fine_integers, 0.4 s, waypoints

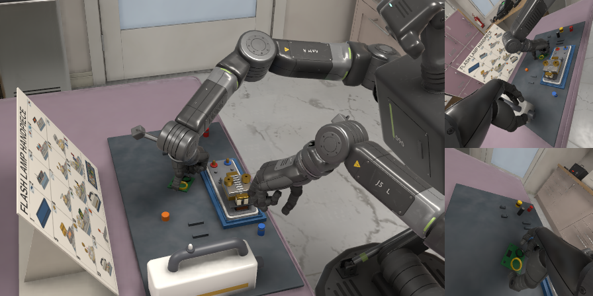R 623 -207 23, 9 -5 -99, -61 -79 -1, 41, tips 15 8 117, 15 85 118, 6 44 75, -10 40 66, -22 39 60. L 522 109 180, 0 1 -100, -76 65 0, 25, tips 15 -27 124, 24 -67 125, 6 -67 125, -10 -40 66, -22 -39 59. Camera 922 867 950, -28 -75 -60, -94 33 3
62344,-20709,2257,29491,-10126,1540,4095,1490,831,11710,1493,8483,11838,628,4368,7464,-957,4023,6591,-2165,3906,5997,52222,10866,18021,-13188,28509,88,2510,1522,-2667,12450,2391,-6656,12549,624,-6699,12516,-986,-4009,6579,-2169,-3935,5910

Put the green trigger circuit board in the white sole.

62329,-20682,1340,29492,-10129,1600,4125,1525,860,11749,1495,8502,11840,630,4369,7475,-955,4019,6590,-2151,3908,6009,52213,10843,18026,-13183,28505,101,2495,1508,-2683,12448,2365,-6706,12551,626,-6681,12510,-989,-4026,6553,-2112,-3929,5873
